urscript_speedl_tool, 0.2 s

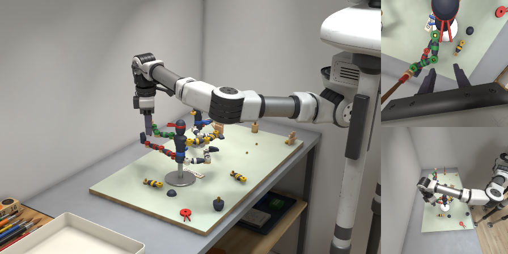R -133 661 1573, 4 100 0, 6 0 -100, 43. Base. Camera 866, 0 38 92, 100 -1 0

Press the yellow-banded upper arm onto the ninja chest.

speedl(in_tool([-0.057, 0.113, 0.129, -0.01, -0.04, 0.73]), a=5)
rq_move(155)
set_base([0.000, 0.000, 0.00])
